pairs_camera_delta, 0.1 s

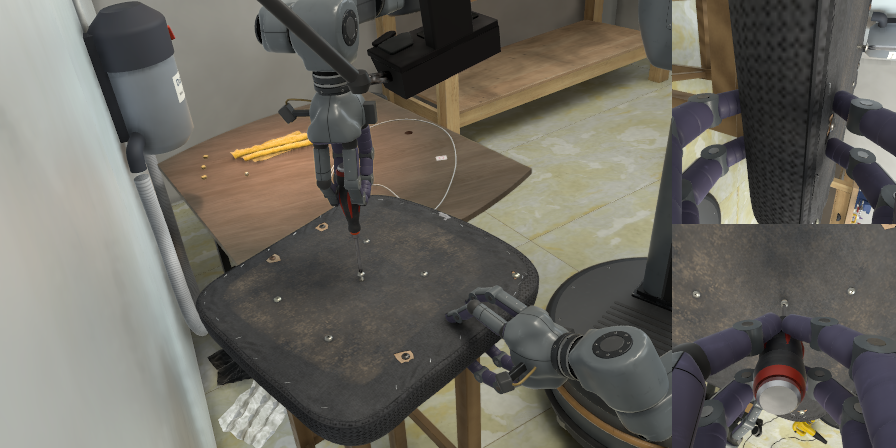R 22 -49 987, 13 83 54, 26 -55 79, 0, tips 23 -10 176, 22 8 174, -22 7 174, -22 -9 174. L 220 177 979, -49 2 87, -38 -91 -20, 63, tips 23 46 175, 22 -37 174, -22 -36 175, -22 46 175. Camera 873, -14 -83 -54

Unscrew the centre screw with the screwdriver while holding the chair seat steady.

R: position x=+0 y=-1 z=+0 rotation rx=+3.3 ry=+20.3 rz=+13.2 thumb thumb_x=-1 thumb_y=+10 thumb_z=-4 index index_x=-1 index_y=-15 index_z=-7 middle middle_x=-1 middle_y=-13 middle_z=-6 ring ring_x=-1 ring_y=+17 ring_z=-8 | L: position x=+0 y=+1 z=+1 rotation rx=-1.1 ry=+0.6 rz=-0.3 grip=-14 thumb thumb_x=-1 thumb_y=-31 thumb_z=-8 index index_x=-1 index_y=+43 index_z=-18 middle middle_x=-1 middle_y=+44 middle_z=-20 ring ring_x=-1 ring_y=-48 ring_z=-14
